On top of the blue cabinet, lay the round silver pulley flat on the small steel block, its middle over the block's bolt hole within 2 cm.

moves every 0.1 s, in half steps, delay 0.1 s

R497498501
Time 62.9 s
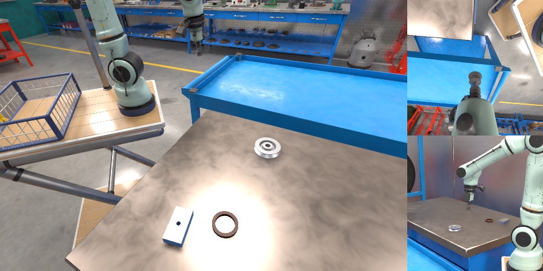C540 R491562440507600505402506519040e405475460

R507502488499502502500
R522508469496504503500
R539516446491506495500
R551522425486508485500
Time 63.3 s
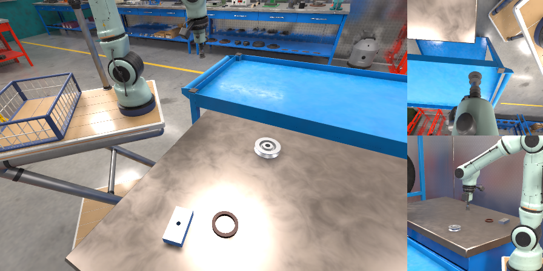C540 R497564433508600502403507522040e412474459

R558526418483508481500
R561530415484508480500
R560534417487508479500
R559536416489508482500
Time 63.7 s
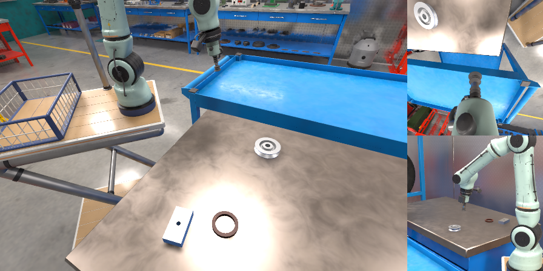C540 R509570417520598491406522526040e423475457

R558536418492508489500
R558540418493510492500
R557544419495508493500
R557546419497508494500
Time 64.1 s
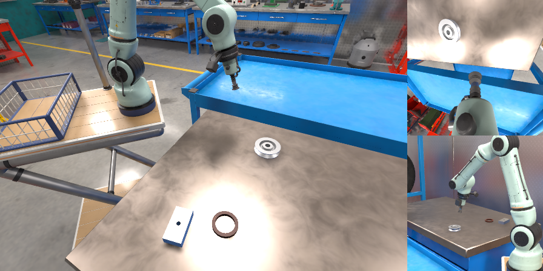C540 R522579399527595485410530530040e442479452

R556548421497508496500
R554554425499508497500
R548556431501508498500
R541554440502508501500
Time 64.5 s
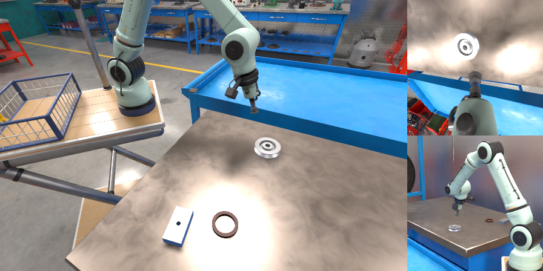C540 R535591382527595483412532536040e462488443

R533548454502508501500
R523542467503506502500
R514528480e522526473
R506516490500502500500e512514484
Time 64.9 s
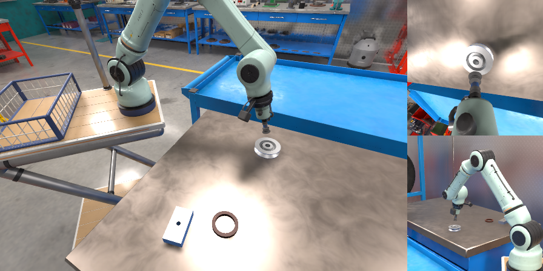C540 R542602373525596484414529541040e475498434

R500506496500502500500
hold
hold
hold
hold
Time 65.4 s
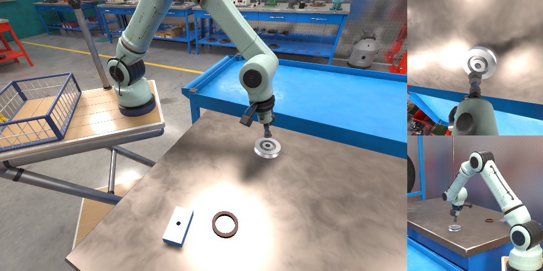C540 R543604371524596484414529542040e476501432

hold
R495494504
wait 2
R497496501
hold
R497500501
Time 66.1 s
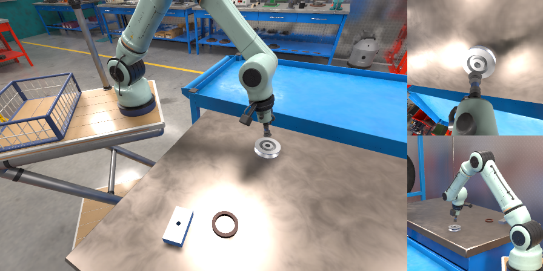C540 R543603372524596484414529542040e476500432

R501520498505500507500
R504540493511500518460
R504542493512500520500
R501532498513500519500
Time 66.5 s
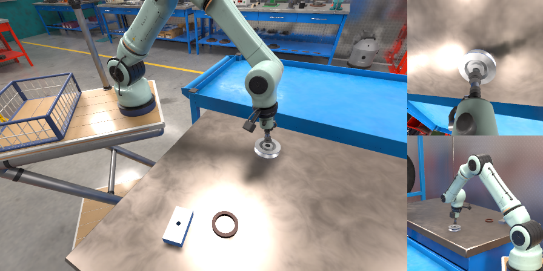C540 R544609371516598489412519543040e480504429

R499522502509500512500
R497512501
R496506503
R497504501
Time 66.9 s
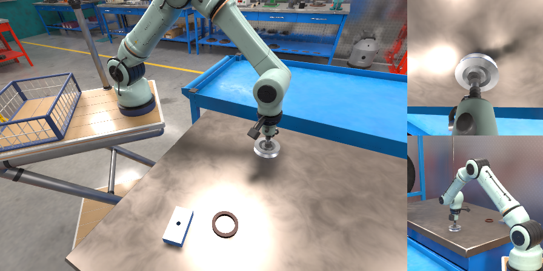C540 R544614370509599494411511544000e484510426

hold
hold
R497486501
R496466500497500496500
R491440492492502489500
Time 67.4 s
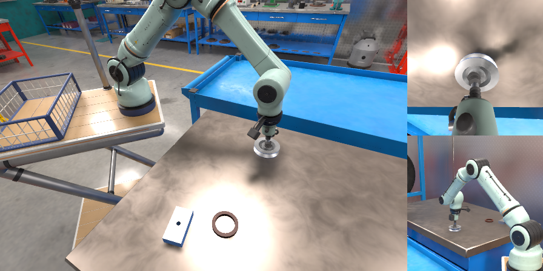C540 R544613370508599494411510544000e484510426

R480426482488504484500
R457432462486510480500
R437448441484516480500
R425468430486518483500
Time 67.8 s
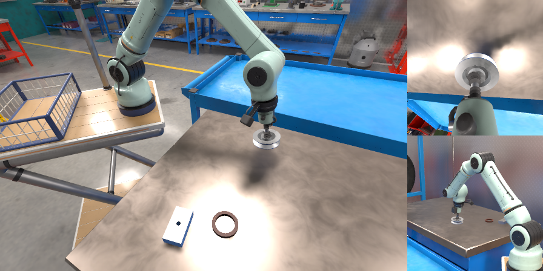C540 R539600366519597486414523546000e475500429

R421482428490518490500
R420490425496518495500e468490471
R419494424498520499500e472498464
R419498424499520502500e477502464
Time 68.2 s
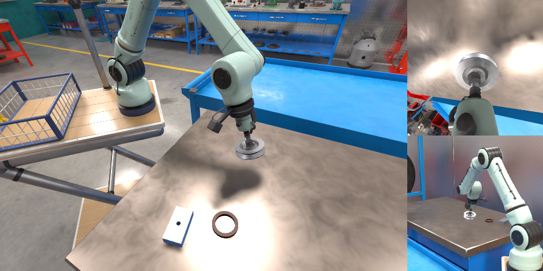C540 R523595350525594476424534555000e467496425

R420498425500520500500e481506464
R420500425500520500500e482508462
R420502425500518500500
R420506425502518501500
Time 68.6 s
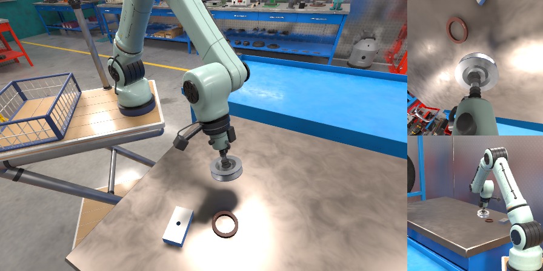C540 R506595333520594472433534566000e462497417

R422508426503520502500
R428510432509518505500
R435512440516516509500
R447512452519512511500
